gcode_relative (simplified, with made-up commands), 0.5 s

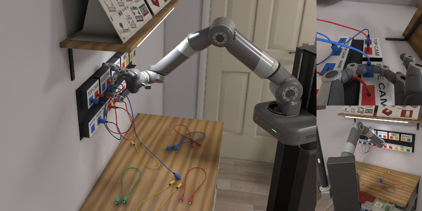R 789 -250 1226, 91 40 5, -4 -2 100, 6, tips 0 -17 157, 30 94 177, 0 12 160, -30 94 177. Base. Camera 1164 1232 1852, -34 -84 -42, -93 37 1

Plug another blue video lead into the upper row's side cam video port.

G91 G1 X6.9 Y-2.0 Z0.6 A0.0 B0.0 C0.0 S0.0
M100 (thumb) 0.0 9.8 -7.7
M100 (index) 0.0 0.9 0.1
M100 (middle) 0.0 -14.0 -12.7
M100 (ring) 0.0 0.9 0.1
